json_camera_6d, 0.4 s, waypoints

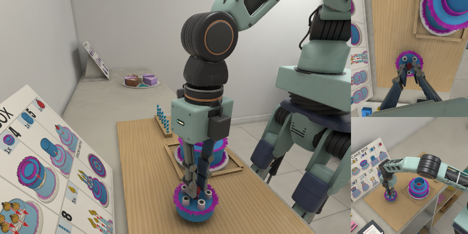R 43 136 415, -2 91 41, 79 -24 57, 18. Base. Camera 383, 2 -91 -40
{"arm": {"position": [0.043, 0.136, 0.415], "rotation": [-0.613, -0.331, 0.718, 0.790, -0.237, 0.566], "gripper": 0.018}, "base": [0.000, 0.000, 0.000]}

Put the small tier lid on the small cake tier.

{"arm": {"position": [0.051, 0.050, 0.415], "rotation": [-0.512, -0.356, 0.782, 0.859, -0.190, 0.476], "gripper": 0.013}, "base": [0.000, 0.000, 0.000]}
